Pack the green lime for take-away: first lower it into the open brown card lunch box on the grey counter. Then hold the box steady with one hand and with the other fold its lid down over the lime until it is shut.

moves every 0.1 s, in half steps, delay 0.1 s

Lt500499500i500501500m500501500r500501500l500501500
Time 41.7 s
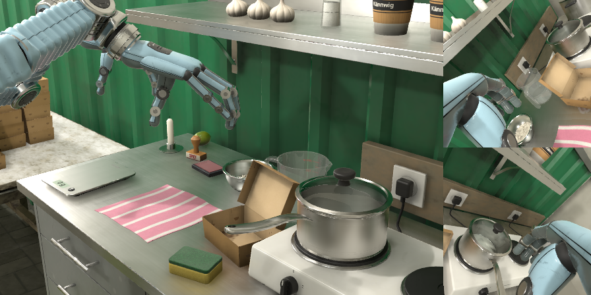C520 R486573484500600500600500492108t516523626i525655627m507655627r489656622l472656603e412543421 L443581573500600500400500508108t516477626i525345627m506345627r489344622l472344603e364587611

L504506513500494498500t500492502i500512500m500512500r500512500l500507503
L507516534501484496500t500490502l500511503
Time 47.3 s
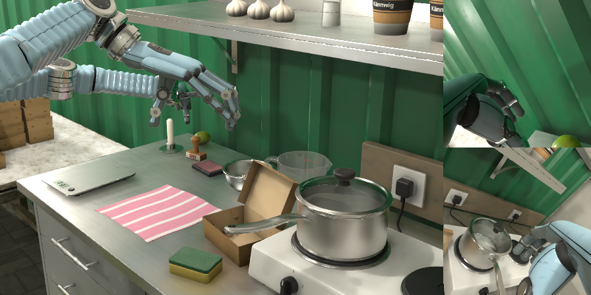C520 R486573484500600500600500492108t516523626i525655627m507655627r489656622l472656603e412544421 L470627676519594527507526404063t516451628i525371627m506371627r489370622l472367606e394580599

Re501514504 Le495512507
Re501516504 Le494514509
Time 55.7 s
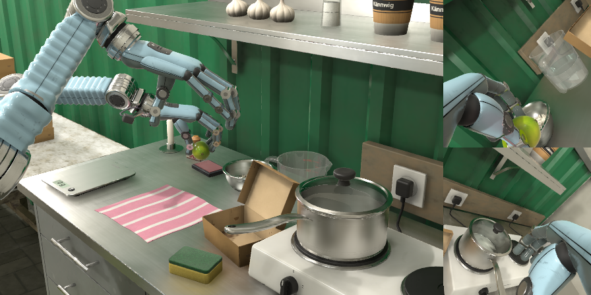C520 R486573484500600500600500492108t516523626i525655627m507655627r489656622l472656603e415572435 L484626587517598503401517503041t516440627i525382627m506382628r489388622l472385606e366594606

L507500414503538507500
L507500416503538507500
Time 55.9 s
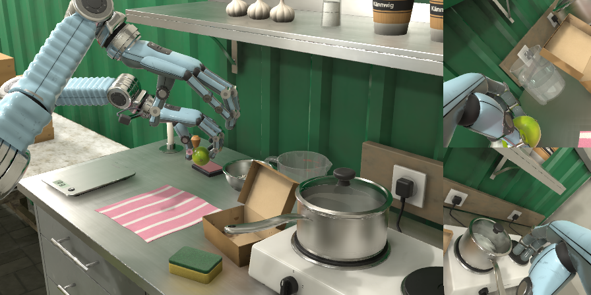C520 R486573484500600500600500492108t516523626i525655627m507655627r489656622l472656603e415572435 L485626577515599502402514517041t517440627i524382628m506383627r489388623l472385606e370596606

L505500415501538506500
L505502415501536506500
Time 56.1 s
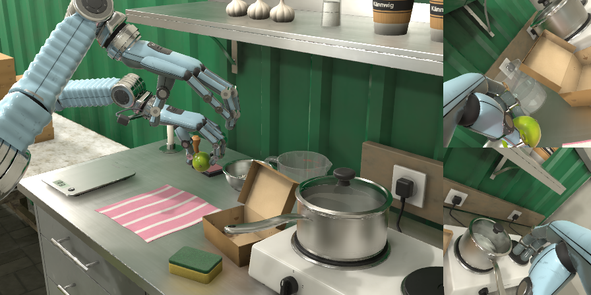C520 R486573484500600500600500492108t516523626i525655627m507655627r489656622l472656603e415572435 L485626568512599501406511531041t517440627i524382628m506383627r489388623l472385606e376599607

L505500413501536506500
L507502414501536506500
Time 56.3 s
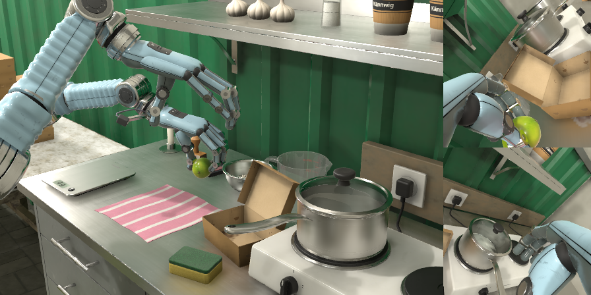C520 R486573484500600500600500492108t516523626i525655627m507655627r489656622l472656603e415572435 L486626559510600500410509544041t517440627i524382628m506383627r489388623l472385606e382602606

L513504417501538504500e571526484
L518506418501538504500
